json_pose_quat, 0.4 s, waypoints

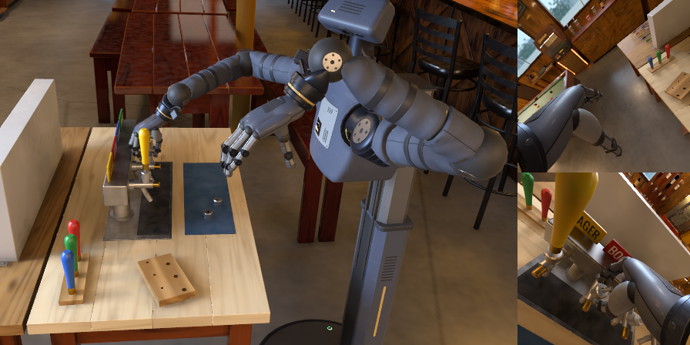R 592 -304 188, 0 0 -100, 100 3 0, 33, tips 9 21 124, 25 67 125, 7 71 125, -10 43 56, -22 42 51. L 403 440 528, 0 0 -100, -100 0 0, 96, tips 15 12 123, 21 -106 124, 4 -106 125, -13 -107 122, -28 -104 102. Base. Camera 608 1285 969, -21 -86 -47, -98 20 6
{"right": {"position": [0.592, -0.304, 0.188], "rotation": [0.001, 0.696, 0.718, -0.002], "gripper": 0.033, "thumb": [0.009, 0.021, 0.124], "index": [0.025, 0.067, 0.125], "middle": [0.007, 0.071, 0.125], "ring": [-0.010, 0.043, 0.056], "little": [-0.022, 0.042, 0.051]}, "left": {"position": [0.403, 0.440, 0.528], "rotation": [0.000, -0.707, 0.707, 0.000], "gripper": 0.096, "thumb": [0.015, 0.012, 0.123], "index": [0.021, -0.106, 0.124], "middle": [0.004, -0.106, 0.125], "ring": [-0.013, -0.107, 0.122], "little": [-0.028, -0.104, 0.102]}, "base": [0.000, 0.000, 0.000]}

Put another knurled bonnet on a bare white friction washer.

{"right": {"position": [0.592, -0.304, 0.190], "rotation": [0.000, 0.696, 0.718, -0.003], "gripper": 0.044, "thumb": [0.015, 0.018, 0.124], "index": [0.024, 0.076, 0.125], "middle": [0.007, 0.076, 0.125], "ring": [-0.010, 0.041, 0.064], "little": [-0.022, 0.040, 0.057]}}
